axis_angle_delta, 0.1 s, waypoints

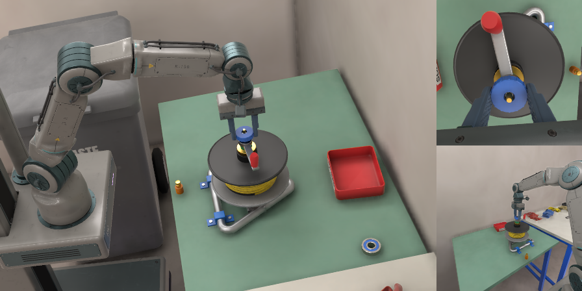R 579 -23 231, 0 0 -100, -100 -6 0, 44. Camera 591 -1305 1379, -5 73 -68, 99 -5 -12

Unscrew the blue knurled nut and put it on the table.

position: -0.1 -0.1 0.0; rotation: 0.00 0.00 1.00 38.5; gripper: 3.4
